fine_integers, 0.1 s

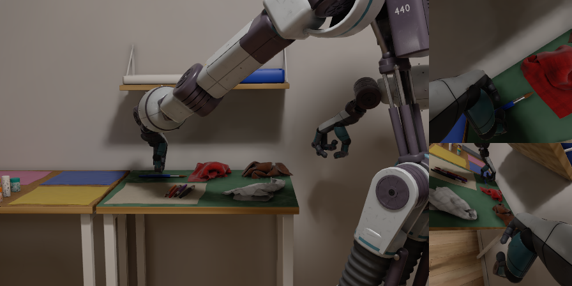R 383 -351 850, 1 0 -100, 100 4 1, 11, tips 24 35 133, 26 81 136, 9 54 93. L 908 -45 784, 1 -1 -100, -68 73 -1, 13, tips 24 -35 133, 26 -81 135, 8 -54 93. Base. Camera -784 1398 1202, 69 -71 -14, -72 -70 -1
38260,-35064,84986,21729,22617,44,1142,2393,3546,13304,2627,8061,13556,866,5395,9307,90801,-4499,78395,-11435,29227,-119,1257,2417,-3489,13314,2594,-8143,13532,844,-5429,9337,0,0,0

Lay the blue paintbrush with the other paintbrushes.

38252,-35066,84980,21718,22628,20,1145,2400,3495,13290,2629,8067,13552,868,5397,9319,90874,-4428,77995,-11437,29219,-114,1295,2415,-3471,13364,2582,-8093,13518,838,-5464,9316,5,-24,1
